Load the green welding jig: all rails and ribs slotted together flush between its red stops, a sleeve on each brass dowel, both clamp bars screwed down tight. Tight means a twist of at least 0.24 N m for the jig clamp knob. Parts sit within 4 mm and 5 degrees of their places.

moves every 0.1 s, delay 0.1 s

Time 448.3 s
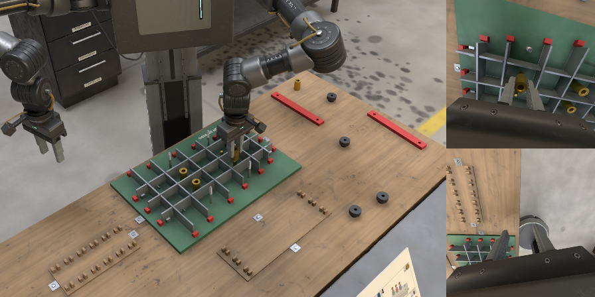C543 R392738493500600500416500555050e340647516 L515771530500600500426500433023e568674525

L500514501
L500513500
L500511500
L500509500
hold
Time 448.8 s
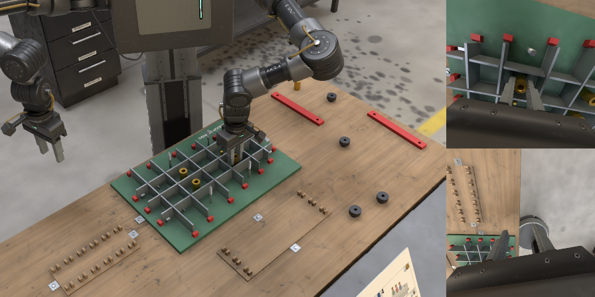C543 R392738493500600500416500555050e340647516 L515778530500600500426500433023e568680526

hold
hold
L500501500500500500510
L500501500500500500509
hold
hold
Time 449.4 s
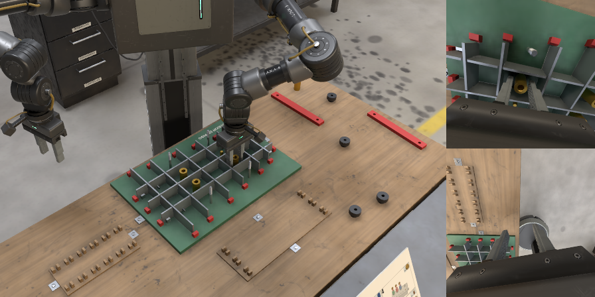C543 R392738493500600500416500555050e340647516 L515778530500600500426500433032e568680526

L500498500
L500490500
L500480500
L500466500e500469496
L500457500
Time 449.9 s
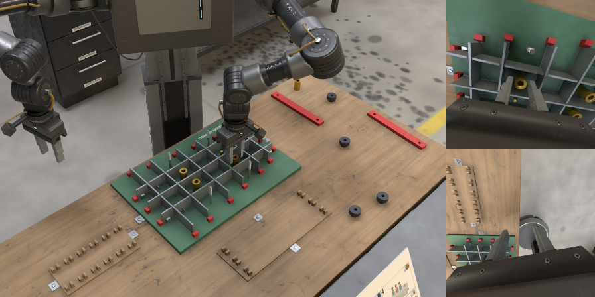C543 R392738493500600500416500555050e340647516 L515771530500600500426500433032e568674525

L500457500
L500465500
L501477501
L501486500
L500493500
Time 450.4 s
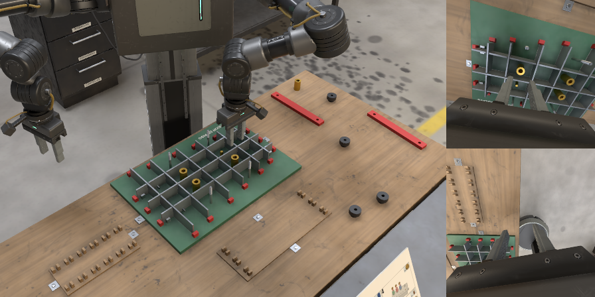C543 R392738493500600500416500555050e340648517 L515756530500600500426500433032e569661525

hold
hold
hold
B497500503
B487500513
B472499527
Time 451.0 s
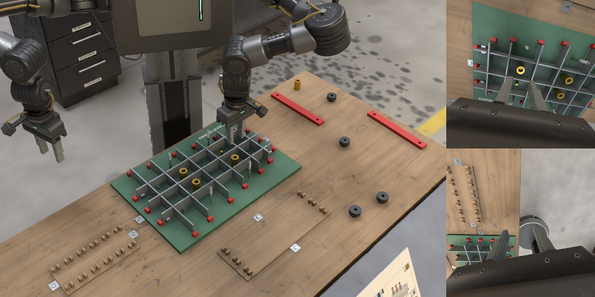C543 R392738493500600500416500554050e341648517 L515755531500600500426500432032e570660529

R501498504 B458499540
B447498550
L501498506 B441497556
R501499502 B438497560
R500500499500499500500 B440497555
